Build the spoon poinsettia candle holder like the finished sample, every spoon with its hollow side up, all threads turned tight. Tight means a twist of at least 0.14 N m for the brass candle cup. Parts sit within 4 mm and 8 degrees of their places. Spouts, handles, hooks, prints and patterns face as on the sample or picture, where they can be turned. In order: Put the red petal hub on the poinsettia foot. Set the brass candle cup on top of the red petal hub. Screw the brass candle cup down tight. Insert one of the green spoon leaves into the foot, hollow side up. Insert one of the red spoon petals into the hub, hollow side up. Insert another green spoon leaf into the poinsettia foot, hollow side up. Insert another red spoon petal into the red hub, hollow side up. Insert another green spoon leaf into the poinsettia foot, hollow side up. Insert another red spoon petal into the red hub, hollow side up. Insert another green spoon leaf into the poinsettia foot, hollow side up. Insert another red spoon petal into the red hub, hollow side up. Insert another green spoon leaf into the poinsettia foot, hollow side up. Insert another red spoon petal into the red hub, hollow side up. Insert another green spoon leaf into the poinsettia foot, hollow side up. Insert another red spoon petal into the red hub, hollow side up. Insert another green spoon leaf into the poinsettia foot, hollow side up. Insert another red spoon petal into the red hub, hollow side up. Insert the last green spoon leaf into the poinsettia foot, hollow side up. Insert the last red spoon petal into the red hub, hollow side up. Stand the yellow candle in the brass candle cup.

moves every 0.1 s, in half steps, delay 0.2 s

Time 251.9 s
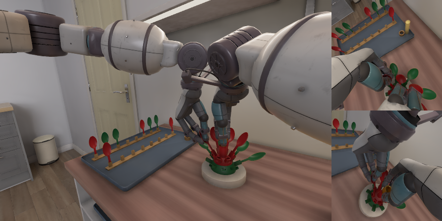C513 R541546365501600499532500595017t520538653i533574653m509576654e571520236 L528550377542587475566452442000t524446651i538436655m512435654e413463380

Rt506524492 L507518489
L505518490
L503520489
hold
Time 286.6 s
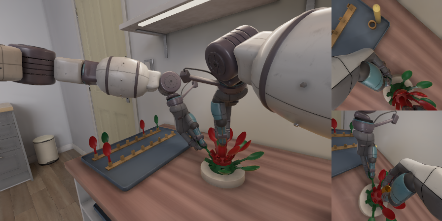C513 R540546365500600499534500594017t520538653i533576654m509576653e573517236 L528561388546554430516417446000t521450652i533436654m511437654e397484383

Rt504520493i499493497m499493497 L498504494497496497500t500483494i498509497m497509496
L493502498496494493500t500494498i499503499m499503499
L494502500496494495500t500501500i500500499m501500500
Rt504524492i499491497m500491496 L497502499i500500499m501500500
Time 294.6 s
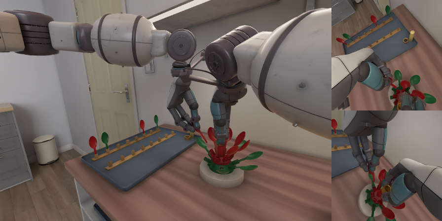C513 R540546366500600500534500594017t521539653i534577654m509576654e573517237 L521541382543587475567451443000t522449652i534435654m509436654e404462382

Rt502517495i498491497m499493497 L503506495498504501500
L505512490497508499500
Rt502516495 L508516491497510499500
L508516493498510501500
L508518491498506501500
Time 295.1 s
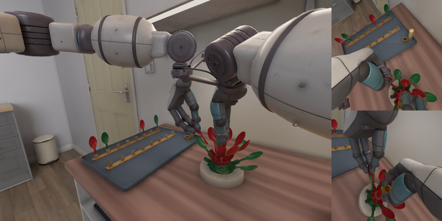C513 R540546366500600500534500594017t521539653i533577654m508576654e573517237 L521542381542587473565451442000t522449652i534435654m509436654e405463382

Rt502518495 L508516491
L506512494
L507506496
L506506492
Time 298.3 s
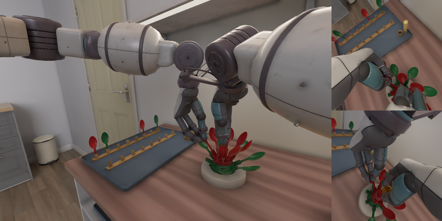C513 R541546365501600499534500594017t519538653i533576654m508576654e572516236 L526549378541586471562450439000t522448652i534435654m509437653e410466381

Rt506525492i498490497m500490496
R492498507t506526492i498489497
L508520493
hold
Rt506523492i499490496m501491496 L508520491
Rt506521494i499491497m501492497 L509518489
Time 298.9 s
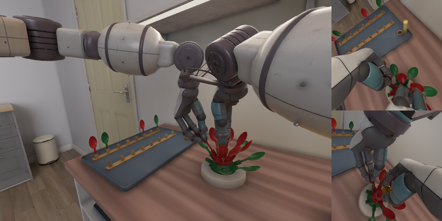C513 R541546365501600499534500594017t520539653i533576654m508576654e572516236 L526549378541586471562450439000t522448652i534435654m509437653e410466381

Rt506520494i499492497 L511518488
Rt505519494m500493497 L513518489
hold
Rt505518495i499493498 L510520491
Rt506519495
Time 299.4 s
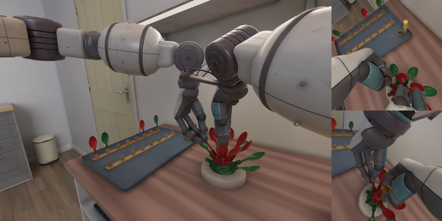C513 R541546365501600499534500594017t520538653i533575654m508576654e572516236 L526549377541586471562450439000t522448652i534435654m509437653e410466381

Rt506520494
hold
L508520493
hold
L508520491
L506520492
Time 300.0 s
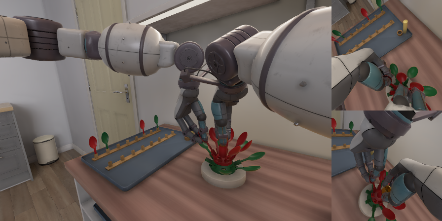C513 R541546365501600499534500594017t520538653i534576654m508576654e572516236 L526549377541586471562450439000t522448652i534435654m509437654e410467381

L507520489
L508520487
L511518488
Rt506519495 L513518489
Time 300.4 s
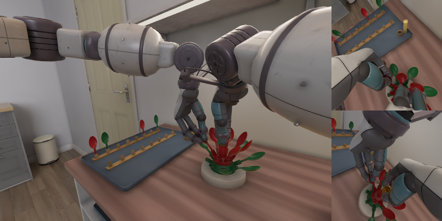C513 R541546365501600499534500594017t520538653i534575654m508576654e572516236 L526549377541586471562450439000t522448652i534434654m509437654e410467381

L511520490
L510522491
hold
hold
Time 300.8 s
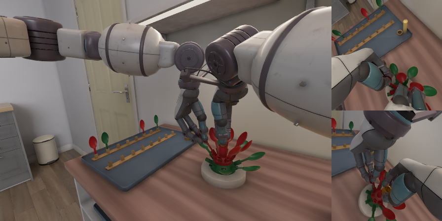C513 R541546365501600499534500594017t520538653i534575654m508576654e572516236 L527549377541586471562450439000t522448652i534434654m509437654e410467381

Rt506517495m500494498 L504516494500504500500
L502510499501506497500
Rt506518495 L499504503503506497500
L497500503503506497500
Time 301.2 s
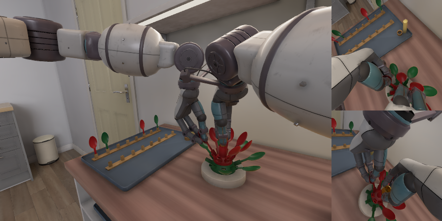C513 R541546365501600499534500594017t520538653i534575654m508576654e572516236 L526549377541586471561450439000t522448652i534434654m509437654e410467381

L500504500
L505508496502502499500e510498499
Re501504502 L510512491e514496498
Rt505516496m500495498 L511516488
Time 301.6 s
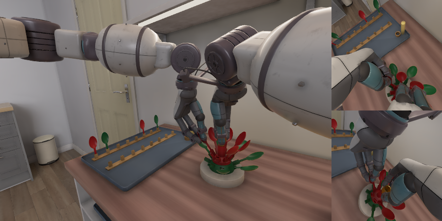C513 R540546366500600499534500594017t521538653i534576654m508576654e572516237 L526549378541586471558450435000t522448652i534434654m509437654e408467382

L513518487
L511522488
Ri498493498 L511522488
Rt505515496
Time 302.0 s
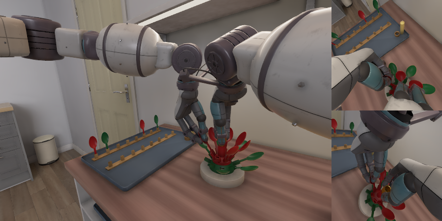C513 R540546366501600499534500594017t521538653i534576654m508576654e572517237 L527550377542586472558451435000t522448652i534434654m509437654e409466381

Ri499494498
hold
R496508506t503511497i499495498m500497498 Lt502484494i497509497m499509496
Rt501504499i499499499m500499499 L502512493497500499500t500494498i499503499m500503499
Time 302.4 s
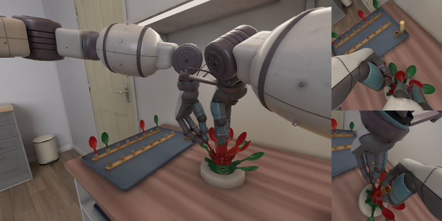C513 R540546365501600499534500594018t521538653i533576654m508576654e573517237 L527550377542586472558451435000t522448652i534434654m509437654e409466381

Rt501500500i500501500m500501500 L497506497495500497500t500501500i500500499m499500500
Rt501500500 L497506499497500497500i500500499m499500500
Rt501500500i500501501m500501501 Lt500501500m500499500
Rt501500500i500502501m500502501 Li500499500
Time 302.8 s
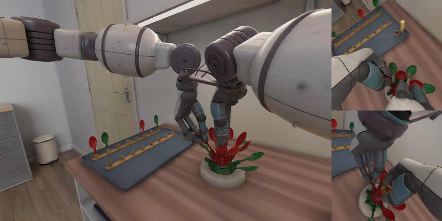C513 R540546366500600500534500594020t520536653i533577654m508577654e572517237 L526550377543585470557449436000t523449652i535432655m509436654e408467382

Rt501498500i500504500m500504500 Lt500502499i500497500m500497499
Rt501494500i500507500m500508500 Lt499508500i500493500m500490499
R500502500t501492499i500508500m501509500 L500500500t499514500i499490500m500487500
Rt501495499m501506500 L494488506t499516501i499489500m500487501
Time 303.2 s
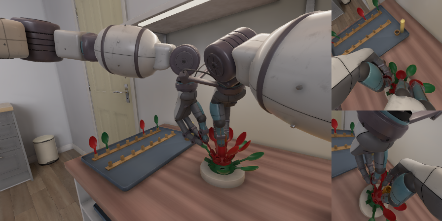C513 R540546366500600500534500594028t521533654i533581654m508581654e572517237 L526550377543585470557449436002t522453652i535429654m509431653e407467382

Rt500499500 L489476510t499513501i499489500m500489501
L483468512t500509501i500492501m500491501
L481468512t500504500i500495500
L479466513501500502500t500501500i500498500e481480500
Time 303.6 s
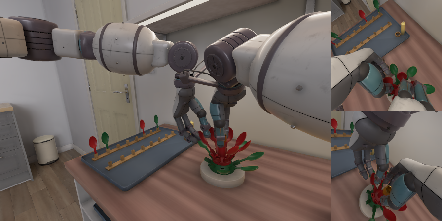C513 R540546366500600500534500594038t521528653i533587655m509587654e572517237 L524546378543585471557449436034t521470653i534415655m509416654e405465382

L473464515501500504500e481476500
L454462521505498509500e470476499
Re501498502 L433464526506498513500e456474500
L412466533507498515500e441474498
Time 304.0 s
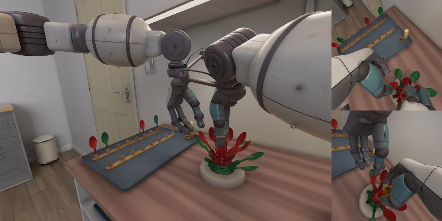C513 R540547366500600500534500594038t521529653i533587655m509587654e572517237 L518538382541587472559452435037t521471653i534414654m509413655e399461382

L394472536509496516500e432478497
R500498500500492500500 L388476538510496518500e423482495
R500500500500482500500 L386482537510496518500e422490493
R502500499500472500500 L386488537511496520500e426496492
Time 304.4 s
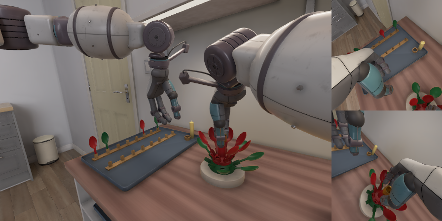C513 R540546366500600500532500595038t521529653i533587655m509587654e572517236 L496532390532592479565463434037t521471653i534414654m509413655e384456381

R500500500501464502500 L385496535511496520500e425500490
R503496501501454502500 L386498537511496520500e427500488
R502498499500448500500 L383504535510496518500e422506485
R500498500500446500500 L385508535510496518500e426512484
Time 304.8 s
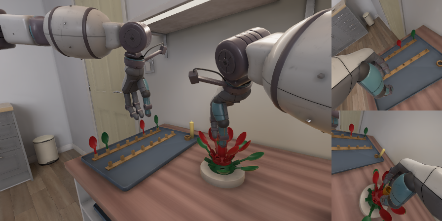C513 R540546366500600500510500599038t521529653i533587655m509587654e574516235 L474530396522597486571475434037t521471653i534414654m509413655e371456380

R500496500501448502500 L385514535511496520500e429514483
R501498502501454502500 L389524534511496520500e436522483
R503498501500462500500 L397532531510496518500e438524482
R500500500500472500500 L418542524509496514500
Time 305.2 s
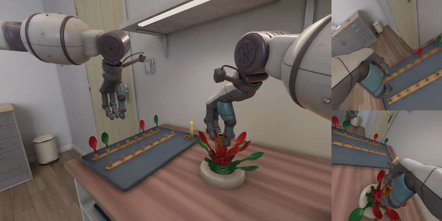C513 R540546366500600500472500596038t521529653i533587655m509587654e574514234 L448532404509599494575489435037t521471653i534414654m509413655e354458376

R500498500500480500500 L440548517506498513500
L469548508505498509500
L491538505
L500520500501500502500
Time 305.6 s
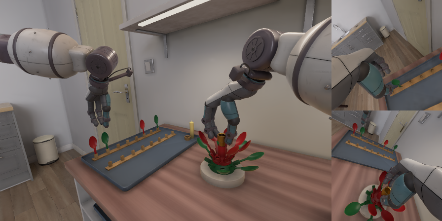C513 R540545366500600501454500589038t521529653i533587655m509587654e574514236 L431542409499600499577500436037t521471653i534414654m509413655e343463373

L500506500501500502500
hold
hold
hold
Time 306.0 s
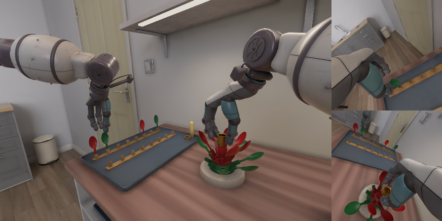C513 R540545366500600500454500589038t521529653i533587655m509587654e573514236 L431545409498600500577502436037t521471653i534414654m509413655e344465374

hold
R500502500
R500502500
R500502500
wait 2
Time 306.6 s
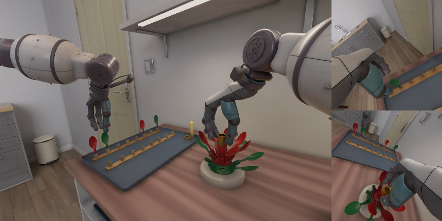C513 R540546366500600500454500589038t521529653i533587655m509587654e573514236 L431545409498600500577502436037t521471653i534414654m509413655e344465374

R504500499t500505500i500497500m500497500 L501512504t500496500i500503500m500504500
R505500496t500508500i500493500m500493500 L502522508t500495500i500505500m500506500
Ri500490500m500491500 L502528508497500499500t500495500m500506500e505502503
Rt500505500i500495500m500495500 L502530508t500496500i500505500m500506500e505500503
Rt500499500i500495500m500495500 L500530506t500496500i500505500m500506499
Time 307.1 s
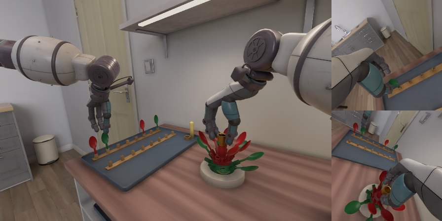C513 R540546366500600500454500589027t521534653i533582655m509583654e574514236 L431548410498600500577501436029t521467653i534417655m509418655e345466374

R500500500t500506498i500497499m500498499 L499530504498500501500i500505500m500506499
Rt502520494i499491497m500492497 L501528502t500496500i500505500m500505500
Rt503532488i498486495m499487494 L501522502499500498500t500496500i500505500m500505500
Rt504533488i498485495m499487494 L500514500t500496500i500505500m500505500
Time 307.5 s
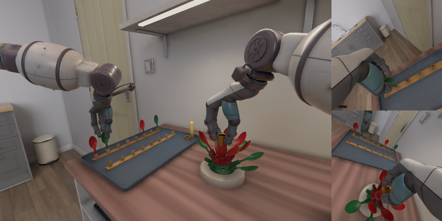C513 R540546366500600500454500589020t521536653i533576654m509577654e574514236 L432555412498600498577500436018t522463653i534423655m509425654e347467375

Rt503533488i498484495m499486494 Lt500496500i500505500m500505500
Rt503531488 Lt500496500i500505500m500505500
Rt503529490i497486495m499487495 Lt500496500i500505500m500505500
R500500500t503525491i497488495m500489495 Lt500496500i500506500
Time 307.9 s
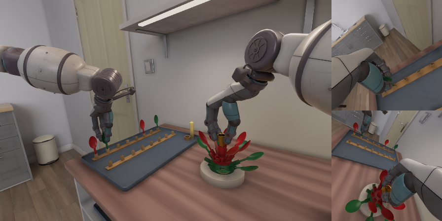C513 R541546366500600500454500589016t522539653i534576654m509576653e574514236 L432557411499600498577500436008t522458653i534428655m509430654e347468375

Rt502522493i498489496m500491496 Lt500495500
Rt502519494i498490497m500492497 Lt499495500
Rt502518494i498491497 Lt499495500
Rt502517495m500493497 Lt501492497i499505498m499505498
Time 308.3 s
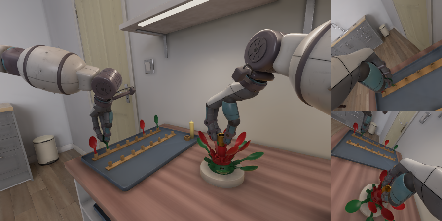C513 R540546366500600500454500589017t522539653i534576654m509577654e574514236 L432557412499600498577500436000t522453653i534435655m509435655e347468375

Lt502484493i497510496m499509495
Rt502519495i499490497m500492497 Lt503477489i496514494m498513493
Rt502520494
R500498500 L500496500t503477491
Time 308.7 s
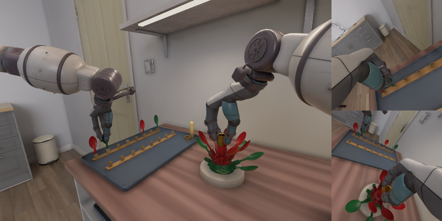C513 R540546366500600500454500589017t522539653i533576654m509577654e574514236 L432557412499600498577500436000t522451653i534436655m509436654e347468375

R500488500t502519494 L500482500
R500476500t502518494 L500464500m500510495
R500476500500512500500 L504452501497502497500
R497478499501528502500t501517495 L514446498492504494500e492478494
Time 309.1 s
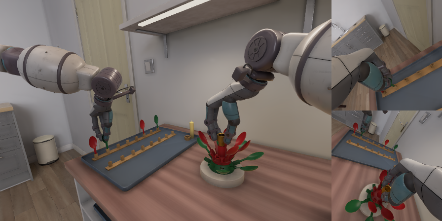C513 R541545366500600500454500589017t522539653i534577654m509577654e574514236 L432555412499600498577500436000t521450652i533437654m507437653e346467375

R497484497500540500500t501516495i498491497m499492496e508490487 L541448497487508487500
R497486499502548499500t501515495e508488487 L575454497481512481500
R498478501502550499500 L602470499478514478500
R498484501500550500500m500493497 L619486498475514474500
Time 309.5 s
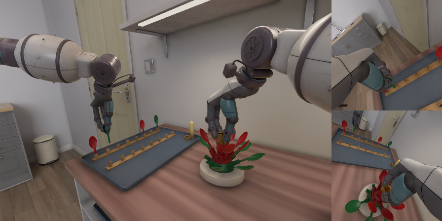C513 R541544365500600499470501595018t522539653i534577655m509577654e575513234 L436545412504600493575492434000t521450652i533437654m508437654e346464374

R498486501500550500500t501518495i498489497m500491497 L627498495474516473500
R497490499500550500500 L628504494474516471500e569504520
R496488499501542497500m500490496 L628510493474514471500e569510518
R496488499501530497500t502517495i498490497m500492496 L627514491476514470500e573514517
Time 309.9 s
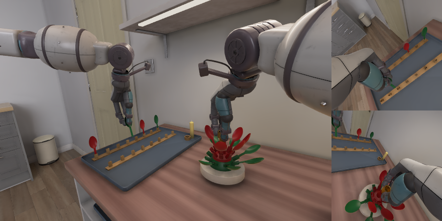C513 R541543366499600500512500599017t522539653i534576655m509577655e575513234 L465541410521593471562464430000t521450652i533437654m508437654e362462379

R499490498500516500500t501514496i498492497m500494497 L626520487476516470500e573524517
R500490500t501512497i499493498 L625522485476516470500e573532512
R499500498t500511497i499494498m500495498 L624532479474514471500e573546510
R497506499t500510497 L618534475474514471500e574552508
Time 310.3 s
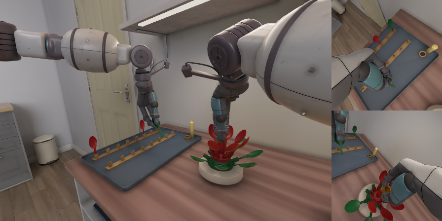C513 R540543366500600500531500595018t522538653i534576655m509577655e574513236 L493544407535580451544440433000t521450652i533437654m508437654e379467383

R499516496t500510497i499495498m500496498 L597544469477512474500e563554505
R499518498 L579538471483508478500
R499520498t501513497i499494498m499494498 L552536471489504485500
Rt502518495i498491497m499492497 L529528474495502491500
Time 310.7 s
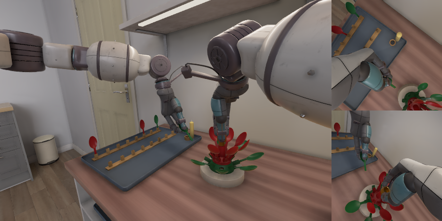C513 R540543366500600501531499595018t522538653i534576654m509577654e574514236 L515550402542564435526423441000t521450652i533437654m508437654e391474384

Rt502522494i498490497m499491497 L512516486
Rt502522493m500490496 L503506497
Ri498489496
Ri498489497
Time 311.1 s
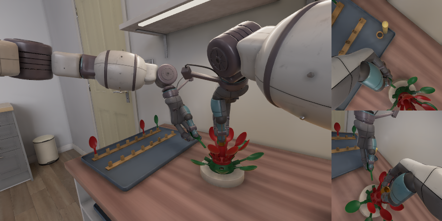C513 R540544366500600501531499595017t521538653i534575654m508576654e574514236 L523555396544557431519419445000t521450652i533437654m508437654e396480384

Rt502521494i498490497m500491497
hold
hold
Rt502519494 L501502502
Rt502518495i499491497m499492497
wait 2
Rt502517495 L508506499497502503500
L516510497494502506500
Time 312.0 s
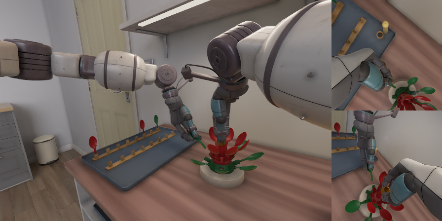C513 R540544366500600501531499595017t522538653i534575654m508576654e574514236 L523555396545557431519419444000t521450652i533437654m508437654e395480384

L518512492492504509500
Rt502518495 L518512490492504507500t502478491
L513512487496502506500
L510512486
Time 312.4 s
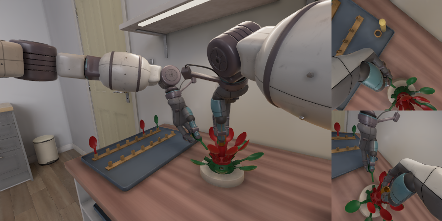C513 R540544366500600501531499595017t522538653i534575654m508576653e574514236 L525557395541556428521418447000t521450652i533437654m508437654e401481383

L510510484498500501500e506498498
L510512484
L510512480500500500500
L514514477
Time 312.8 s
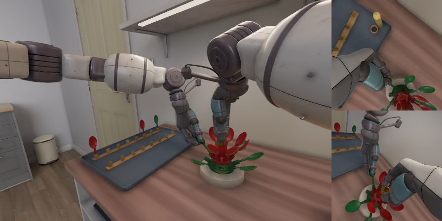C513 R540544366500600501531499595017t522538653i534575654m508576653e574514236 L527559392539555427523417449000t521450652i533437654m508437654e404482383

L515514474
L515516474
L512512479
hold
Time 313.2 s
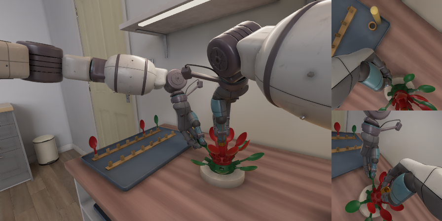C513 R540544366500600501531499595017t521538653i534574654m508576653e574514236 L528560390540556427523417449000t521450652i533437654m508437654e405483383

hold
hold
L504506494496500499500t501489496i499507497m500505497
Rt504520494m500494498 L500504500492500496500t500499500i500501500m500501500
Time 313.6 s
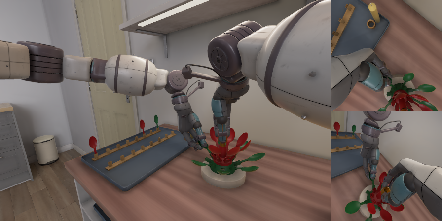C513 R540544366500600500531500595017t521537653i534573654m508575653e574514236 L529561389540556427523417449000t521450652i533437654m508437654e405483383

L501504502t500501500i500499500m500499500
hold
Li499499500m500499500
Lt500500499i499499500m500499500
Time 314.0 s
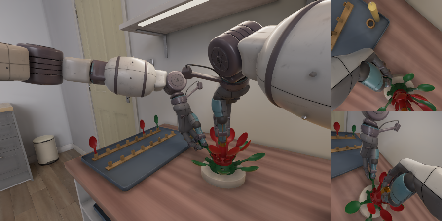C513 R541544365500600501531499595017t521537653i534573654m508575653e574514236 L529561389541553425521415452000t521452653i533435655m508436654e404484383

Rt503521494i498492498 Lt500505500i500494500m500495500
L499502503t500511500i500487500m500488500
Ri498492497 L494496513t500514501i501484500m500485501
L488488523t500513501i501487500m501487501
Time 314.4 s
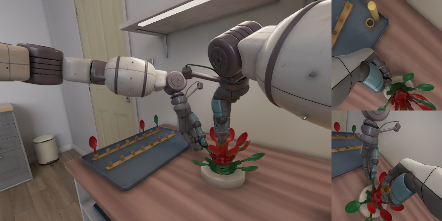C513 R540544366500600501531499595017t521537653i534574654m508576653e574514236 L529561389541553425521415452007t521457652i533429655m508430654e404484383

L486482530t501511501i501490500m501489501
L485480532t501506500m501493500e494484502
L484478535503498503500t500502500
L478476536509496508500
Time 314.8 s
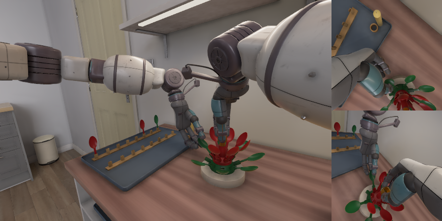C513 R540544366500600501531499595017t521537653i533574654m508576653e574514236 L526558393541553425521415452035t521470653i534415655m509415655e403484383

L466470545514492512500
L451464556520490517500
L435458565526488521500e468444500
L425458573529486526500e470438497
